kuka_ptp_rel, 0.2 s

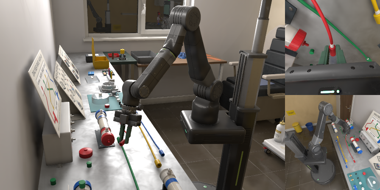R joints -37 40 91 15 32 -36, 504 298 102, 16 30 -94, -88 48 0, 17. Torso joints 506. Base. Camera 489 1223 663, -6 -93 -36, -100 5 3

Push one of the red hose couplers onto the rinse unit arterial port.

PTP_REL {A1 -0.18, A2 0.35, A3 -1.35, A4 -6.48, A5 -0.75, A6 15.19}
GRIP(0.4)
